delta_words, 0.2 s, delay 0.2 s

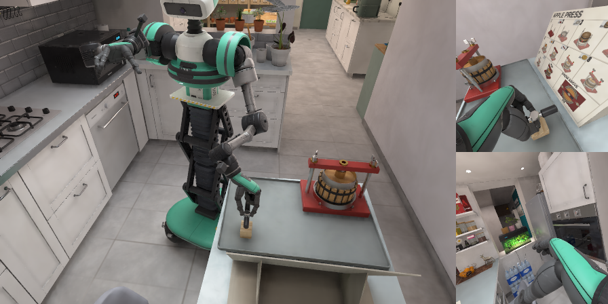R -349 310 880, 34 44 -84, -81 -32 -49, 96, tips 15 -12 123, 21 106 124, 4 106 125, -13 107 122, -28 104 102. L 65 718 631, -6 90 -43, -99 0 13, 8, tips 15 -30 124, 15 -62 126, 7 -44 66, -10 -41 58, -21 -40 53. Base. Camera 826, 0 59 81, 100 0 0

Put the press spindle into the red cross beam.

R right 0t500500500 L right 21 up 58 away 9 tipaway 0 close 8t502480494i503520493m500499497r499499498l500499498 B500500500
